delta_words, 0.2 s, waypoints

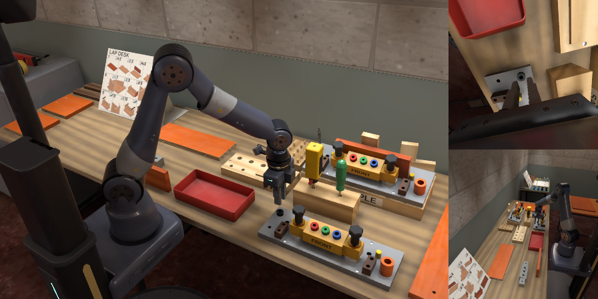R 96 819 962, 1 100 -1, 53 0 85, 19. Base. Camera 899, -5 55 84, 100 9 0

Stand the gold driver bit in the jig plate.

R right 8 up 41 away 35 ccw 7 close 1 B500500500
